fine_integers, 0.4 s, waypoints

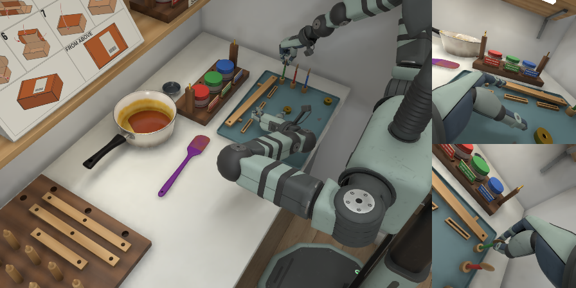R 475 -393 101, -1 -1 -100, 100 -3 -1, 0, tips 13 32 104, 14 45 105, 5 36 59, -9 34 52. L 428 -184 50, 38 -83 -40, -91 -42 -1, 79, tips 12 7 104, 19 -82 106, 6 -86 105, -8 -34 55. Base. Camera 117 731 971, 32 -57 -76, -85 -52 3
47542,-39258,10080,-22560,-21851,171,0,1265,3174,10439,1375,4457,10541,514,3644,5940,-853,3375,5246,42835,-18352,4996,18707,-12097,12328,7861,1244,719,10425,1942,-8207,10644,570,-8598,10496,-842,-3385,5545,0,0,0

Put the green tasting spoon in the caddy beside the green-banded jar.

48975,-38917,14860,-22236,-22238,61,0,1372,4102,10129,1509,3545,10199,516,3651,5457,-852,3379,4927,42816,-18335,5010,18708,-12090,12320,7918,1251,722,10455,1978,-8558,10485,565,-8602,10491,-844,-3375,5484,4,7,1
